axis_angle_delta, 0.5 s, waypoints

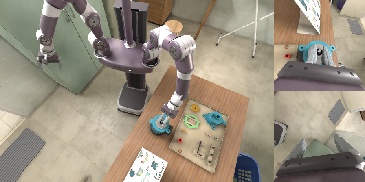R 323 -430 353, 32 -29 -90, 54 -73 42, 94. L 450 351 204, 65 -29 -70, -41 -91 -1, 20. Base. Camera 653 266 1004, -42 -14 -89, -26 97 -3

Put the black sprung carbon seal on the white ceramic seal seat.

right position: 0.0 0.0 0.0; rotation: 0.63 0.77 -0.11 0.1
left position: 0.0 -0.1 -0.2; rotation: 0.34 0.91 0.25 0.1; gripper: 3.3
base: 0.0 0.0 0.0
